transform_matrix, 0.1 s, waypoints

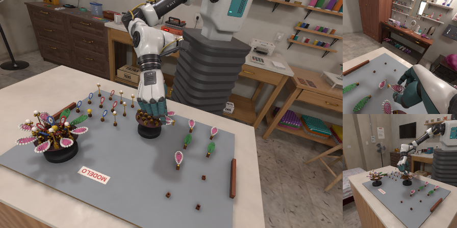R 480 -453 155, 16 32 -93, 92 -38 2, 13, tips 15 27 124, 15 66 125, 7 44 71, -10 40 63, -22 39 57. Base. Camera 852 -617 475, -71 36 -60, 33 93 16
matrix: 0.349 0.924 0.155 0.480 0.868 -0.381 0.319 -0.453 0.354 0.023 -0.935 0.155; gripper: 0.013; thumb: 0.015 0.027 0.124; index: 0.015 0.066 0.125; middle: 0.007 0.044 0.071; ring: -0.010 0.040 0.063; little: -0.022 0.039 0.057
base: 0.000 0.000 0.000

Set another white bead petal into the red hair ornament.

matrix: 0.193 0.976 0.097 0.469 0.915 -0.215 0.342 -0.466 0.355 0.023 -0.935 0.154; gripper: 0.009; thumb: 0.015 0.029 0.124; index: 0.015 0.063 0.125; little: -0.022 0.039 0.056
